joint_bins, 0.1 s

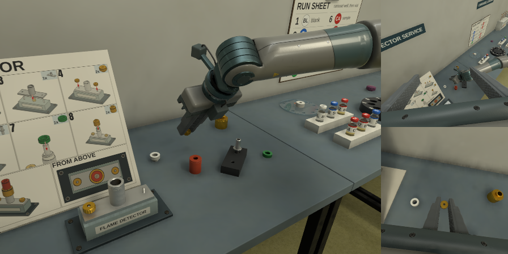R joints 83 41 -94 103 -134 68 73, 755 -219 72, 61 -1 -79, -2 -100 0, 19. L joints 107 30 -45 112 -94 91 46, 555 39 590, 60 -58 -55, -67 -74 5, 128. Torso joints 707. Camera 238 143 402, 72 -52 -46, -57 -82 3

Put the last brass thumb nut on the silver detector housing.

128 123 128 137 126 136 135 0 128 128 128 128 128 128 128 255 128
